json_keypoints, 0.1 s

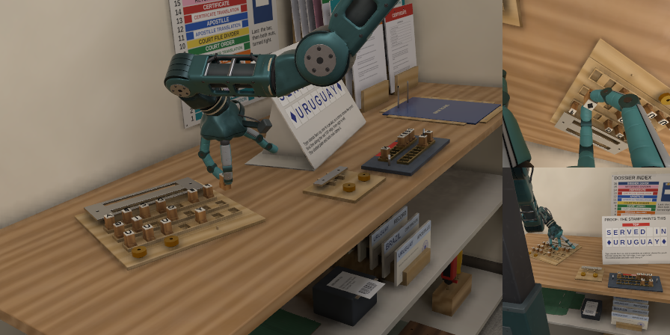R 532 61 87, 9 -9 -99, 32 95 -6, 85, tips 0 -120 129, 14 8 150, -14 8 150. Base. Camera -237 947 519, 59 -74 -34, -80 -60 -8
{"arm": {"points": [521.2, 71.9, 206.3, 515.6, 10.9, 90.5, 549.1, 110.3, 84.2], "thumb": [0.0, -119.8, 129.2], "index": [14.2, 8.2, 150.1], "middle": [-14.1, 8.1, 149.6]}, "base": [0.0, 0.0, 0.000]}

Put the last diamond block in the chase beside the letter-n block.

{"arm": {"points": [511.2, 17.7, 207.2, 508.3, -37.5, 91.7, 533.7, 48.1, 84.8], "thumb": [0.0, -120.5, 128.4], "index": [8.3, 4.9, 146.9], "middle": [-8.4, 4.9, 146.6]}, "base": [0.1, 0.0, 0.000]}
